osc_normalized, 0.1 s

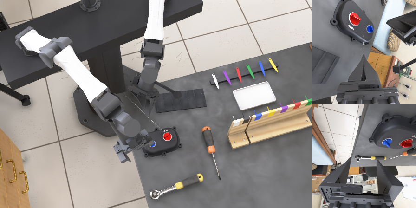R 651 -108 878, 64 16 -75, -7 99 14, 75. L 527 -10 865, 42 -54 -73, 29 -68 67, 0. Camera 1100 -267 2271, -38 19 -90, 45 89 0

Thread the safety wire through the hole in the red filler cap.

[0.000, 0.000, 0.000, 0.000, 0.000, 0.000, -1.00, 0.000, 0.000, -0.007, 0.000, 0.000, 0.000, 1.00]
